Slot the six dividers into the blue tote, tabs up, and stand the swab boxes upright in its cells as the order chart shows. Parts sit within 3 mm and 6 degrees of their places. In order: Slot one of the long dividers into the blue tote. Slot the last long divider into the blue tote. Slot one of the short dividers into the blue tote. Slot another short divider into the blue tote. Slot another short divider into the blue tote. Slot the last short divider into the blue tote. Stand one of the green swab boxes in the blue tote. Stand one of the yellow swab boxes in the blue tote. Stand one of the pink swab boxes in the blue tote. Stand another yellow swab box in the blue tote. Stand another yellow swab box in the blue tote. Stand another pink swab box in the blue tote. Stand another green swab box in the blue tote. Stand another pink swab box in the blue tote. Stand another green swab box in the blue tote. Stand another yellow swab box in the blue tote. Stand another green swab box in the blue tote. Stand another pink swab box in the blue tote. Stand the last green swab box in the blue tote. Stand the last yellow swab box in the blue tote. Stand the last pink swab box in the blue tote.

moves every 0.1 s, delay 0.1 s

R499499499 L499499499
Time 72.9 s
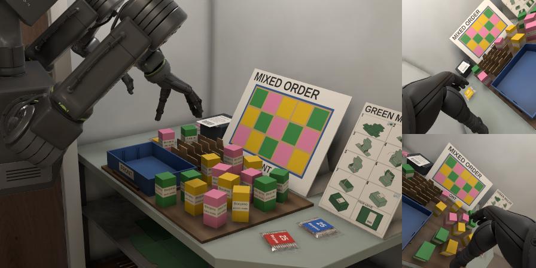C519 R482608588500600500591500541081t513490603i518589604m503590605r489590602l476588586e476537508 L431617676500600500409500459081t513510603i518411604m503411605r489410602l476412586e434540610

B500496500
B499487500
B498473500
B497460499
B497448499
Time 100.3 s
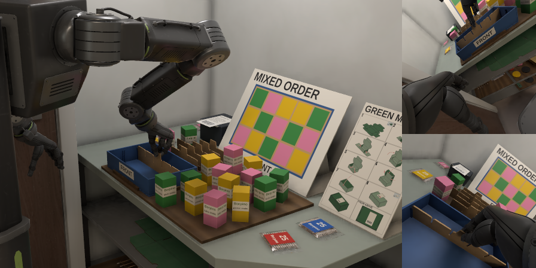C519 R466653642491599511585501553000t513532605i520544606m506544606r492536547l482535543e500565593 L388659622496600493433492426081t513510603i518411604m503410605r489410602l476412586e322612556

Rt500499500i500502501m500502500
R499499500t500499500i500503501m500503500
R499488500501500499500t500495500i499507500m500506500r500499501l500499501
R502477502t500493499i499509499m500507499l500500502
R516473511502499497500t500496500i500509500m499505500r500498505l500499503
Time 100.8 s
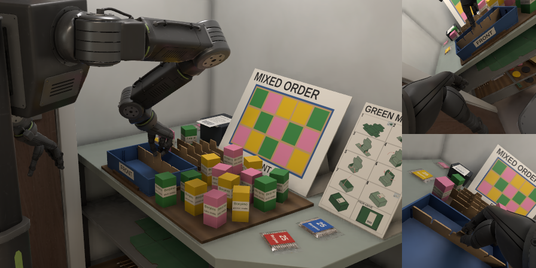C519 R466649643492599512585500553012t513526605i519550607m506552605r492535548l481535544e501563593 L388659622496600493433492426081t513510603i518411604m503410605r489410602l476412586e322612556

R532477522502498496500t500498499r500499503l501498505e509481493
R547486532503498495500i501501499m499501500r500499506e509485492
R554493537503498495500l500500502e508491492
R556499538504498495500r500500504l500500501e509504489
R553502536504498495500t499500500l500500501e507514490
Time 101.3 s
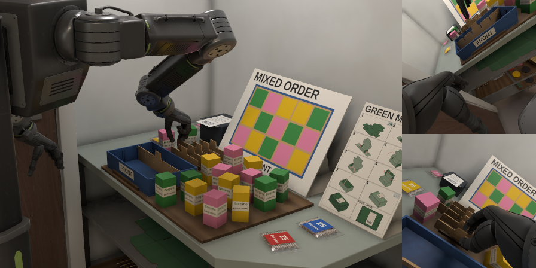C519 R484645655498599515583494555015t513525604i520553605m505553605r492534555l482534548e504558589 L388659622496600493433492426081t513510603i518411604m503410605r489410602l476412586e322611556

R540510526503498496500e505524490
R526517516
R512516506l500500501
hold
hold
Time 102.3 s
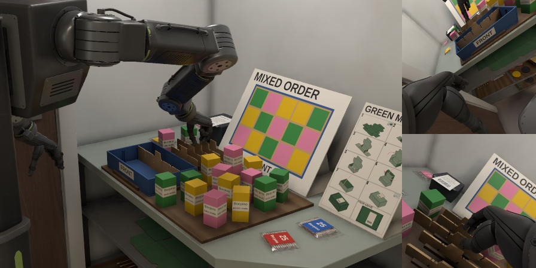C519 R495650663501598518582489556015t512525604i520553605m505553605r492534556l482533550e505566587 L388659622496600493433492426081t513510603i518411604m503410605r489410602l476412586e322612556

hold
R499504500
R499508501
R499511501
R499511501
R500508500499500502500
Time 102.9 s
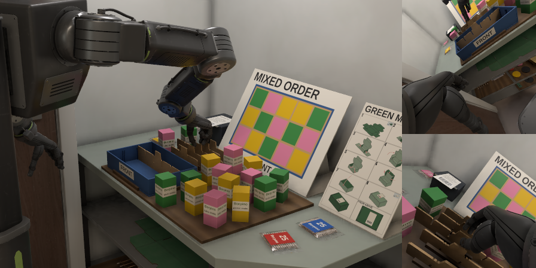C519 R495653663501598517582489556015t512525604i520553605m505553605r492534556l482533550e504568588 L388659622496600493433492426081t513510603i518411604m503410605r489410602l476412586e322612556

R501504501498500503500
R501500501498500503500
hold
hold
hold
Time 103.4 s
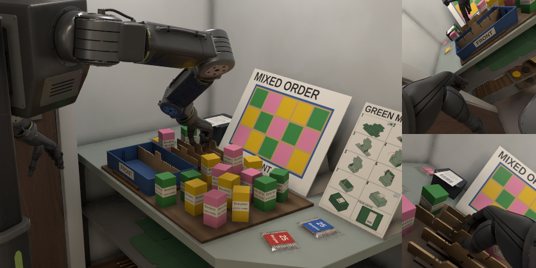C519 R495654663498599515582493556014t512525604i520553605m505552605r492534556l482533550e504569588 L388659622496600493433492426081t513510603i518411604m503410605r489410602l476412586e322612556

Rt500502500i500497500m501498500
Rt500504500i500495500m500496500
Ri500494500
Rt500504500i500494499m500496500
Rt500504500i500494499m500496500
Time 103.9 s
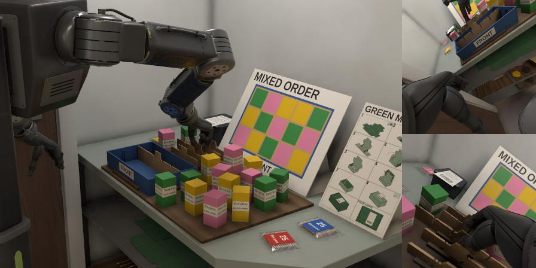C519 R495654664498599515582493556005t512529604i520547605m505548605r492534556l482533550e504569588 L388659622496600493433492426081t513510603i518411604m503410605r489410602l476412586e322612556

Rt500504500i500495500m500496500
R500499499t500504500m500496500
Rt500503499i499499499m500500499
Rt501507497i498497498m500498498r500500498l501500498
Rt501512495i498495497m500496497
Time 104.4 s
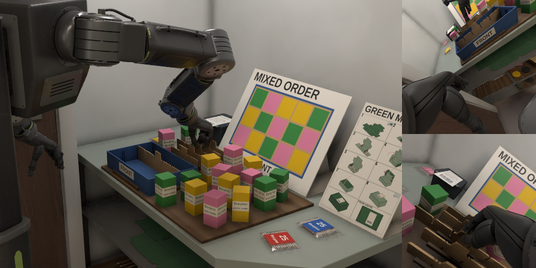C519 R495654664498599515582493556000t512532604i520544605m505545604r492534555l482533550e504569588 L388659622496600493433492426081t513510603i518411604m503410605r489410602l476412586e322612556

R499498499t501511496r500500497
R500493499i499494497l500500498
R500486499r500500498
R501474499499499500500i498494498r500500498l500500498e506481498
R500462499r500500498l500500498e509473495
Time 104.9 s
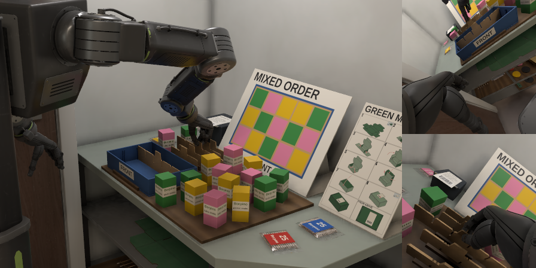C519 R495649663498599515582493557000t512533604i520544605m506544604r492534551l482533546e505566587 L388659622496600493433492426081t513510603i518411604m503410605r489410602l476412586e322612556

R499448499500499501500e511465493
R496442497500500501500r500500498l500501498e511464491
R484450489e509470491
R469465478r499500498l500501498e507480493
R456482469501500500500e503491497
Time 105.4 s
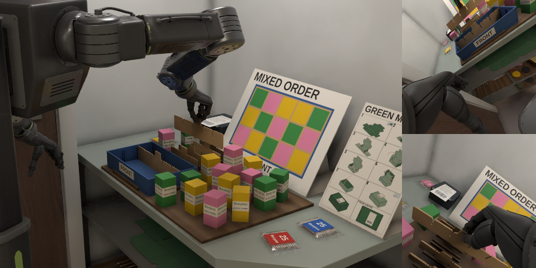C519 R489630659497599515582494557000t512533604i519543605m506544604r492534549l482534544e509553584 L388659622496600493433492426081t513510603i518411604m503410605r489410602l476412586e322612556

R449493464e499498502
R446499462501500501500r500501499l500501499e493496510 Le500500500
R444501462e483487521
R444502461501500501500e475479529
R445503462e467476535
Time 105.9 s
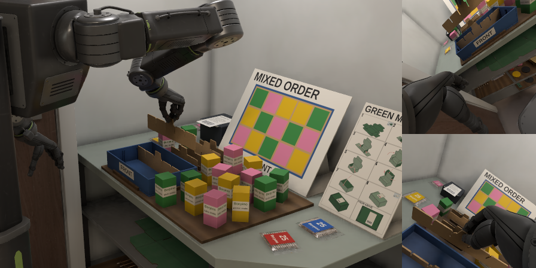C519 R470629646496598517582493557000t512533604i519543605m506544604r492535547l482535543e505550588 L388659622496600493433492426081t513510603i518411604m503410605r489410602l476412586e322612556

R452510465e463480536
R462517472t502510497m499496499r500501499e460487535
R476524481e470499526
R488525490e479510517
R495519496
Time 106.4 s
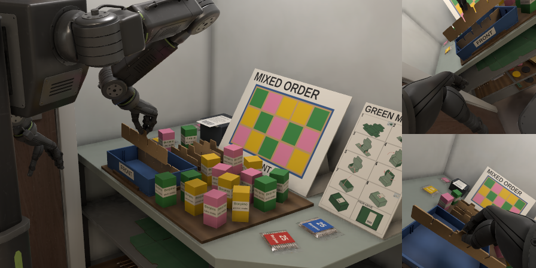C519 R455637636496598517582493557000t512533604i519544605m505544605r492536547l482535542e492546601 L388659623496600493433492426081t513510603i518411604m503410605r489410602l476412586e322612556

hold
hold
hold
hold
R500500500500502499500e494497504
R501502500499504497500e488495508
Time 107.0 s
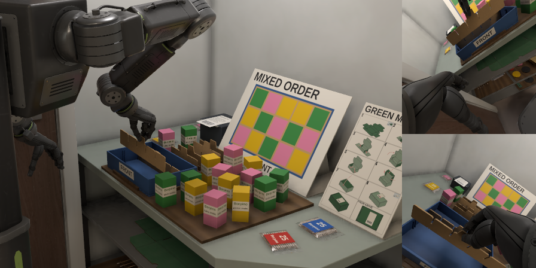C519 R455639635496598517582493557000t512533604i519544605m505544605r492536547l482535542e491548602 L388659622496600493433492426081t513510603i518411604m503410605r489410602l476412586e322612556

R501503500
R500504500
R500505499
R500506499
R500505499
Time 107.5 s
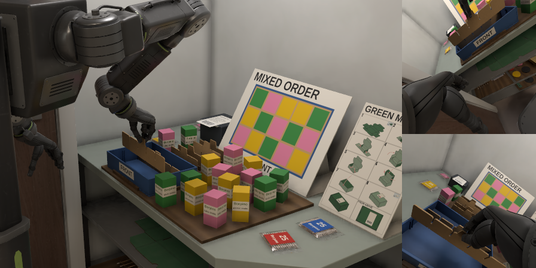C519 R455641636499599516584492554000t512533604i519544605m505544605r492536547l482535542e488548604 L388659622496600493433492426081t513510603i518411604m503410605r489410602l476412586e322612556

R500504499
R500502498
R501500497
hold
R500500499
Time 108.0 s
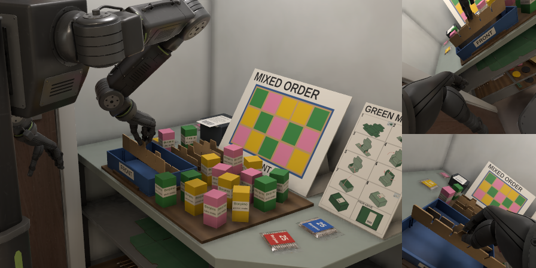C519 R455642635499599516584492554000t512533604i519544605m505544605r492536547l482535542e488549604 L388659622496600493433492426081t513510603i518411604m503410605r489410602l476412586e322612556

R499501500499501499500
R498503501498501498500
hold
Rt501509497r500501500
hold
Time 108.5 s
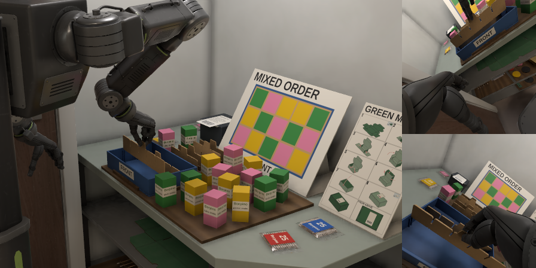C519 R455643636501599514584491553000t512533604i519544605m505544605r492536547l482535542e487550605 L388659622496600493433492426081t513510603i518411604m503410605r489410602l476412586e322612556

hold
R500500499500499500500
R500500500499499500500
R500501500e499496501
R500502500
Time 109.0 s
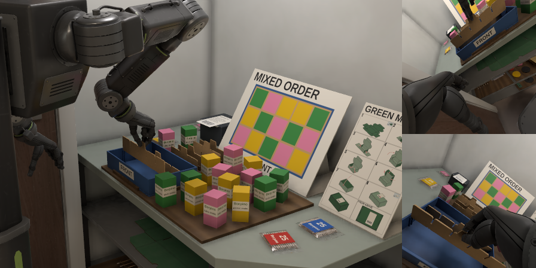C519 R455643636501599514584492554000t512533604i519544605m505544605r492536547l482535542e486550605 L388659622496600493433492426081t513510603i518411604m503410605r489410602l476412586e322612556

R500503499
R500503499
R500503499
R500502499
hold
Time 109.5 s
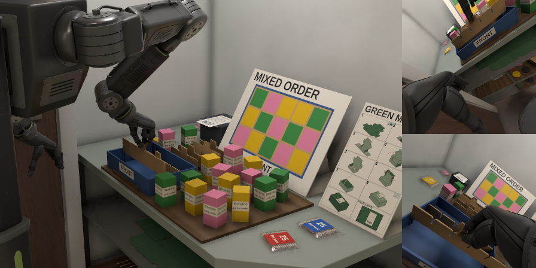C519 R455644636501599513584492554000t512533604i519544605m505544605r492536547l482535542e486550605 L388659622496600493433492426081t513510603i518411604m503410605r489410602l476412586e322612556

R500501499
hold
hold
hold
hold
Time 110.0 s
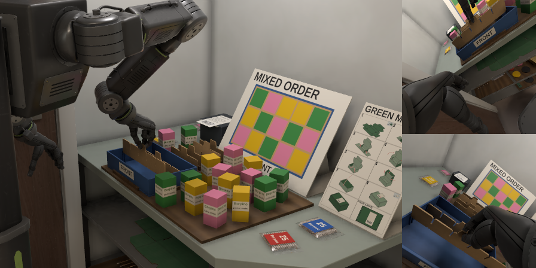C519 R455645636501599513584492554000t512533604i519544605m505544605r492536547l482535542e486551605 L388659622496600493433492426081t513510603i518411604m503410605r489410602l476412586e322612556

hold
hold
hold
R500501498
R500504498501500500500
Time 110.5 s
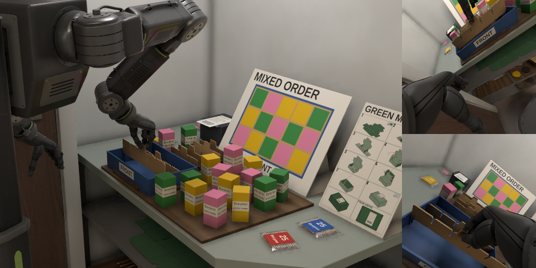C519 R455645636501599513584492554000t512533604i519544605m505544605r492536547l482535542e486551605 L388659622496600493433492426081t513510603i518411604m503410605r489410602l476412586e322612556

R500508498
R500512499e501515499
R500515499e503518498
R500516499e502519498
R500515499
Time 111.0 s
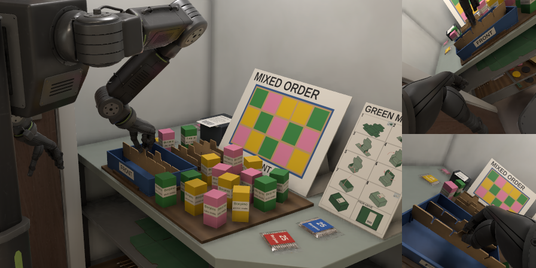C519 R455650636501599514584492554000t512533604i519544605m505544605r492536547l482535542e486556605 L388659622496600493433492426081t513510603i518411604m503410605r489410602l476412586e322611556

R500513499
hold
hold
hold
hold
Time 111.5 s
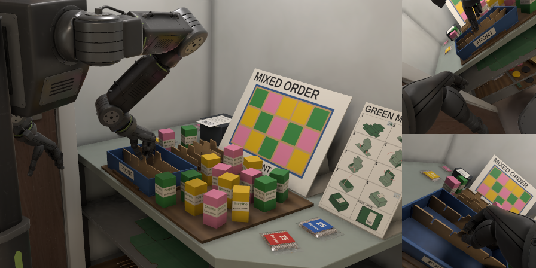C519 R455653636501599514584492554000t512533604i519544605m505544605r492536547l482535542e486559605 L388659622496600493433492426081t513510603i518411604m503410605r489410602l476412586e322611556

Rt500509497
hold
hold
R500500499
Rt500508497i499495498
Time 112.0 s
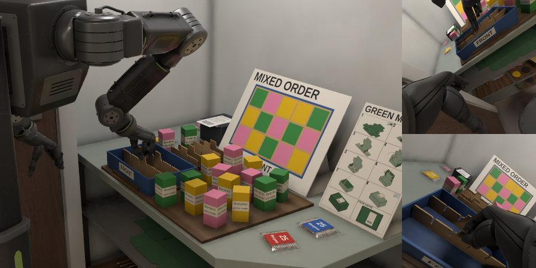C519 R455653636501599514584492554000t512533604i519543605m505544605r492536547l482535542e486559605 L388659622496600493433492426081t513510603i518411604m503410605r489410602l476412586e322611556

Rt500504499i500498499m500498499
R500500499t500499500i500501500m500501500
Rt500499500
R500501499t500498500i500502500m500502500
Rt500498500i500502500m500503500
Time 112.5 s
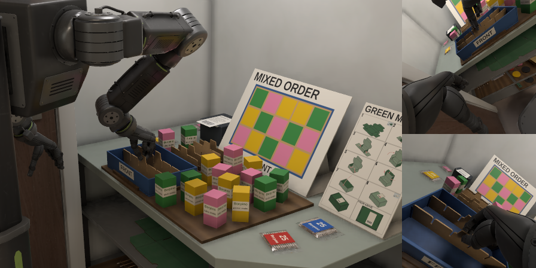C519 R455654636501599514584492554002t512531604i520545605m505546605r492536547l482535542e486560605 L388659622496600493433492426081t513510603i518411604m503410605r489410602l476412586e322611556

R500500499t500496500i500504500m500504500
R500492499t500496500i500507500m500506500r500499503l500499503
R500482499t501497500
R509475506499500500500r500498506l501498505
R522475515497500500500r500499503l500499502e520479488
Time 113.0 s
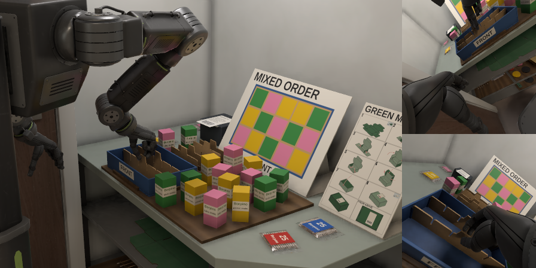C519 R455651636501599514584491554013t512527604i520552605m505552605r492535550l482534545e487556604 L388659622496600493433492426081t513510603i518411604m503410605r489410602l476412586e322611556

R536481525496500501500l501498503e525481483
R546489531496499501500t500499500r500500502
R551495535496499500500l501499502
R553497536496499500500e523504481
R553498537497499500500r500500502e523514479 Le500501499
